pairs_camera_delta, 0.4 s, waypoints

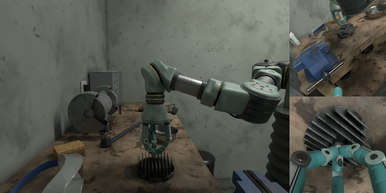R 34 169 542, 1 100 10, 13 9 -99, 3, tips 0 -7 145, 9 5 145, -9 5 146. L 420 89 300, -87 3 50, 48 -26 84, 142, tips 0 82 147, 71 -41 147, -71 -41 147. Camera 1209, 1 -99 -17

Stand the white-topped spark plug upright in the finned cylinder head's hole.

R: position x=+0 y=+2 z=-1 rotation rx=+0.4 ry=-12.1 rz=-1.9 grip=+24 thumb thumb_x=+0 thumb_y=+22 thumb_z=-15 index index_x=-31 index_y=-17 index_z=-26 middle middle_x=+32 middle_y=-16 middle_z=-26 | L: position x=+0 y=+0 z=+0
